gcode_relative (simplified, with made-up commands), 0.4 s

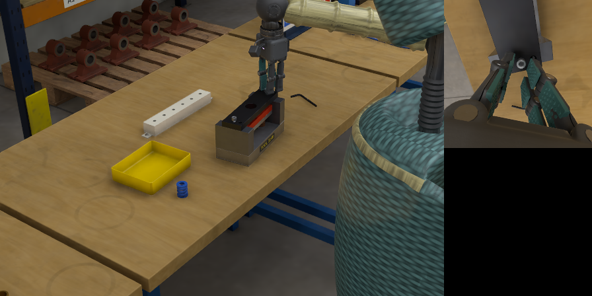R 738 -269 139, 0 0 -100, 98 -19 0, 22. Base. Camera -605 1041 1051, 66 -55 -51, -65 -76 -3

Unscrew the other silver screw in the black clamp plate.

G91 G1 X-5.0 Y2.1 Z0.0 A-0.2 B0.1 C-22.2 S7.8
